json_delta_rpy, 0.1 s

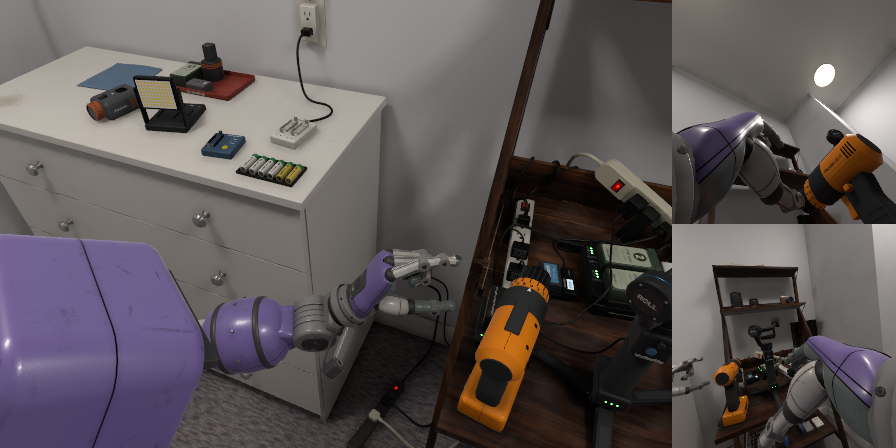R 310 -429 199, 71 41 -58, 69 -59 42, 96, tips 15 -12 123, 21 106 124, 4 106 125, -13 107 122. L 619 -220 180, 34 -94 5, -1 -6 -100, 49, tips 15 -3 124, 15 -91 126, 6 -43 73, -10 -41 64. Camera 185 -266 654, 68 33 -66, 41 -91 -3

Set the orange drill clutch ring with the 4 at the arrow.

{"left": {"position": {"x": -1.7, "y": 4.2, "z": 2.5}, "middle": {"middle_x": 0.0, "middle_y": 0.1, "middle_z": 1.3}}}
